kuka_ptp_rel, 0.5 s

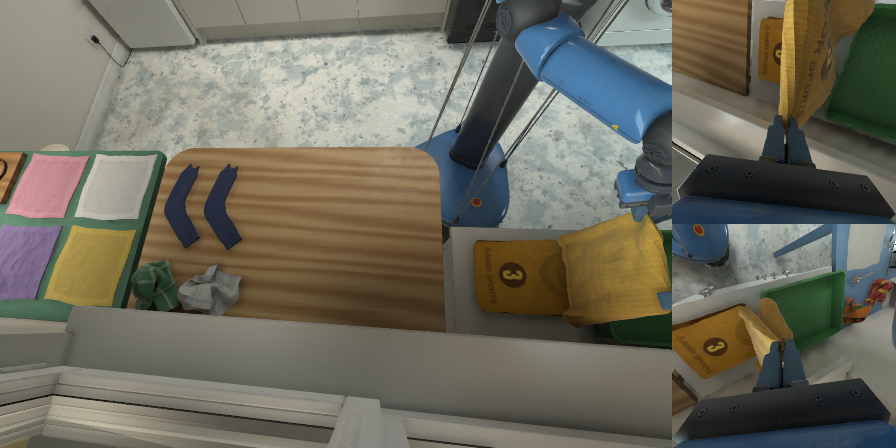R joints -56 36 68 20 -85 29, 366 347 441, -11 44 -89, -45 78 44, 8. L joints 38 20 95 24 -112 3, 501 435 441, 25 -29 -92, -46 80 -38, 8. Torso joints 832. Base. Camera 815 42 1028, -20 -27 -94, -56 82 -12

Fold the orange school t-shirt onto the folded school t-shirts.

R: PTP_REL {A1 -0.04, A2 0.04, A3 -0.08, A4 -0.03, A5 0.03, A6 0.02}
R: GRIP(7.1)
L: PTP_REL {A1 0.05, A2 0.01, A3 -0.03, A4 0.02, A5 0.00, A6 -0.05}
L: GRIP(8.3)
